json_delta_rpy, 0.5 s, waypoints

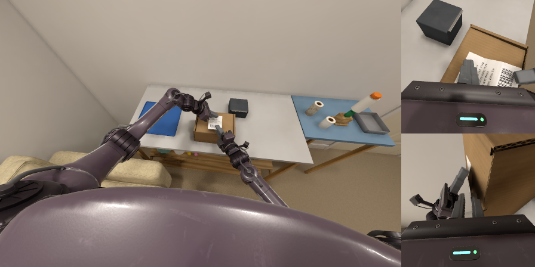R 529 -27 918, 85 50 -16, -18 0 -98, 12. L 623 -12 910, 26 -71 -66, -94 -34 -1, 0. Base. Camera 122 9 1515, 52 7 -85, 13 -99 0

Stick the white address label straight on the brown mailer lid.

{"right": {"position": {"x": -28.8, "y": -3.3, "z": 9.4}, "rotation": {"roll": 0.0, "pitch": -0.1, "yaw": 0.0}}, "left": {"position": {"x": -0.7, "y": 0.6, "z": -4.9}, "rotation": {"roll": 0.6, "pitch": 0.5, "yaw": 0.0}, "grip": 0.01}, "base": {"forward": -0.1, "left": 0.0, "turn_left": 0.0}}
